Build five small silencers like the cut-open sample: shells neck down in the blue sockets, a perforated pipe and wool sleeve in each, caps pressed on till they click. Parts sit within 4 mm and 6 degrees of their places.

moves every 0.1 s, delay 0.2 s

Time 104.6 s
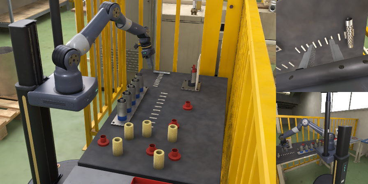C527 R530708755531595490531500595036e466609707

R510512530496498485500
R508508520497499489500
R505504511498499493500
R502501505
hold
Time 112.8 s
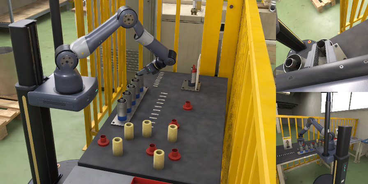C527 R508694699429557542551499586021e491601660

hold
R499495500
R499489500
R499483497
R500480492499500498500
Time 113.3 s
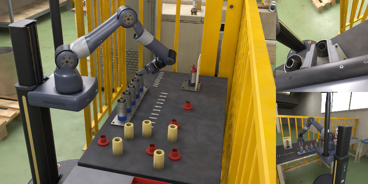C527 R508692699429557542551499586025e490600660

R501485479498500496535
R501493463496500493500
R502500451494500490500
R503505445493500488500
R504508443493500488500
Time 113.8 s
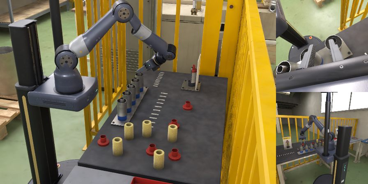C527 R509687684436566538551499586044e485591653

R504509441493500488500
R504510441493499487500
R503509442493499487500
R504509441492500488500
R504509441492500488500
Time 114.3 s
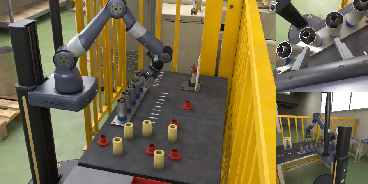C527 R511692654453583529550499586060e479584639

R505509441492500487500
R504509441493499487500
R505508441493499488500
R505508442492500488500
R505508440492500487500
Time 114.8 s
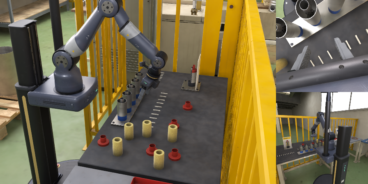C527 R513697622473595517550499586060e473580627

R504508441492500488500
R504508444492500488500
R505507448493500489500
R504505457494500491500
R503503471496500493500
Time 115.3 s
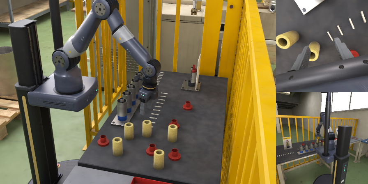C527 R515701591494600504550500586060e468580615

R501502484
hold
hold
hold
hold
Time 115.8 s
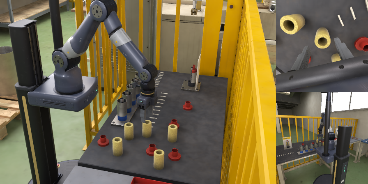C527 R516702583500600501550500586060e467581611

hold
hold
R499500501
hold
R499499501
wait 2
R500506500499500499500
R500512500
R499514500
